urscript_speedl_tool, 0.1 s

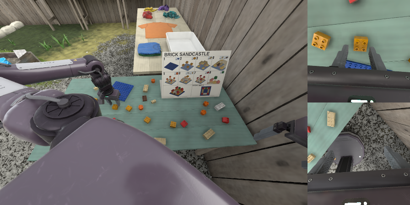R 377 327 56, 0 100 0, 77 0 -63, 110. L -254 554 371, 0 100 0, -99 0 12, 45. Base. Head 39 55. Camera 596, 0 82 57, 100 0 0

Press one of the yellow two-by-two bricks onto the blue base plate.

speedl(in_tool([0.005, 0.001, 0.002, 0.00, 0.00, 0.00]), a=5) # right
rq_move(0) # right
speedl(in_tool([0.001, 0.007, 0.006, 0.00, 0.00, 0.00]), a=5) # left
rq_move(151) # left
set_base([0.000, 0.000, 0.00])
set_head([0.00, 0.00])
